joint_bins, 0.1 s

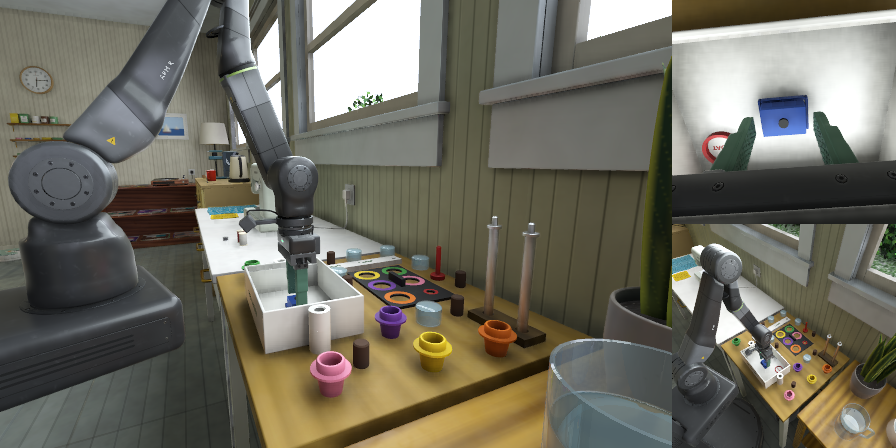R joints 14 43 116 0 22 7, 374 -146 43, 0 0 -100, 36 93 0, 56. Torso joints 450. Base. Camera 13 -668 298, 65 73 -19, 74 -67 -1

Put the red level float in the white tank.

128 120 123 128 141 128 130 128 128 128 128
